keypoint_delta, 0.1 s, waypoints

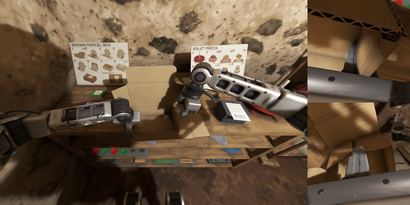R 133 378 295, -12 99 -6, -7 -7 -100, 0. L -118 460 306, -3 94 35, -100 0 -7, 9. Base. Head 0 45. Camera 1282, 0 71 71, 100 0 0

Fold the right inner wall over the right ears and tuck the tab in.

R548511493459492487449484481 L502511502505502496496502496 B500500500 E503497
